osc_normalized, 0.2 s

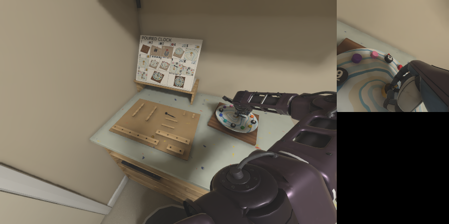R 280 -651 56, 0 -6 -100, -2 -100 6, 4, tips 15 27 90, 16 50 91, 5 38 53, -9 36 47, -18 35 42. Base. Head -34 44. Camera 118 -49 532, 60 -40 -69, -56 -83 0

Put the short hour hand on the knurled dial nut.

[0.002, 0.000, -0.001, 0.000, 0.000, 0.000, 0.90, -0.007, -0.088, 0.038, -0.009, 0.075, 0.038, 0.000, 0.000, 0.000, 0.000, 0.000, 0.000, 0.000, 0.000, 0.000, 0.000, 0.000, 0.000, 0.000, 0.000]
